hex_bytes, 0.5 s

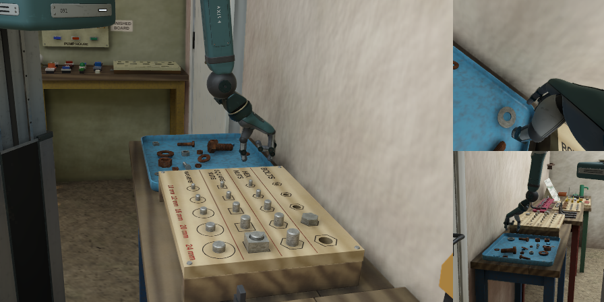R 105 415 1186, -1 100 5, 99 0 17, 37, tips 15 11 124, 15 82 125, 7 44 74. Base. Camera 486, 1 32 95, 100 -5 0

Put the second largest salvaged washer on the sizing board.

8987F993F8038117CA9DE800800800800800800800800800800800800
